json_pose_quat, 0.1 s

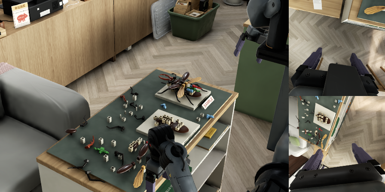R 416 -652 1346, 23 19 -95, -79 -54 -30, 94. L 462 -37 1093, 0 0 -100, 0 -100 0, 94. Base. Camera -46 868 2110, 45 -71 -54, -84 -55 2
{"right": {"position": [0.416, -0.652, 1.346], "rotation": [0.140, -0.876, 0.458, -0.059], "gripper": 0.094}, "left": {"position": [0.462, -0.037, 1.093], "rotation": [0.000, 1.000, 0.000, 0.000], "gripper": 0.094}, "base": [0.000, 0.000, 0.000]}

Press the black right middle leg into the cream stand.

{"right": {"position": [0.418, -0.651, 1.348], "rotation": [0.161, -0.863, 0.474, -0.071]}}
